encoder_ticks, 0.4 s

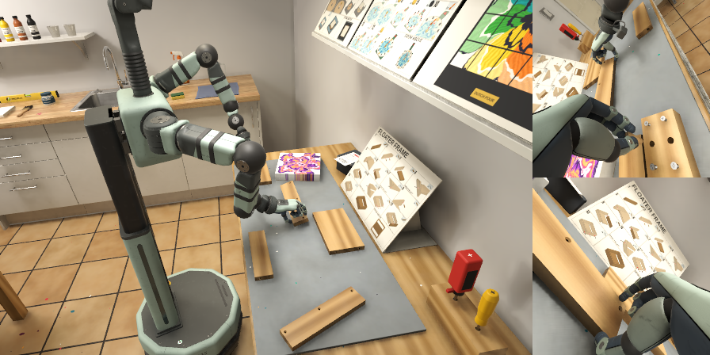R joints 90 50 8 113 -66 62 -88, 459 -351 38, 42 -12 -90, 87 -24 44, 32, tips 13 9 101, 13 70 102, 5 36 61, -9 34 55. L joints 124 -10 10 112 -29 7 -61, 411 -9 101, -1 1 -100, -26 97 1, 1, tips 13 -32 104, 20 -48 106, 5 -45 105, -8 -34 54. Torso joints 832. Base. Camera 6 -1207 816, 31 79 -53, 91 -41 -7
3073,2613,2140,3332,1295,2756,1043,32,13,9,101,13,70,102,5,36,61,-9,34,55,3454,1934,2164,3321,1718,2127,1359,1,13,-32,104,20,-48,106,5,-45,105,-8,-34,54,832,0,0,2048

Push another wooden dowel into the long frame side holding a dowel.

3062,2609,2153,3308,1332,2752,1080,31,13,10,101,13,69,102,5,36,60,-9,34,53,3453,1934,2164,3319,1719,2125,1360,0,13,-34,104,20,-47,105,5,-44,105,-8,-34,54,832,0,0,2048
